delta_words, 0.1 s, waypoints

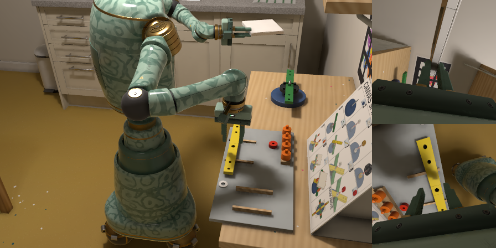R 116 781 1023, 1 100 2, -97 0 24, 42. L 248 694 1688, 100 3 -4, 3 -100 1, 15. Base. Camera 870, -3 57 82, 100 5 0

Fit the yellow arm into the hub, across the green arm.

R left 2 down 18 near 6 tipnear 1 L right 1 down 1 ccw 1 close 8 B500500500
